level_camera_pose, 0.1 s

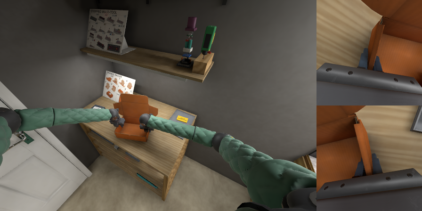R -82 832 617, 4 96 26, 99 0 -15, 16. L -325 822 660, 4 96 27, 99 0 -16, 9. Base. Camera 853, 0 66 75, 100 0 0
R480708404504596526599500485016 L419705415504596527599500484009 B500500500

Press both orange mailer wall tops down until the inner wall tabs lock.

R480711404504596529599500486015 L419709415504596527599500484007
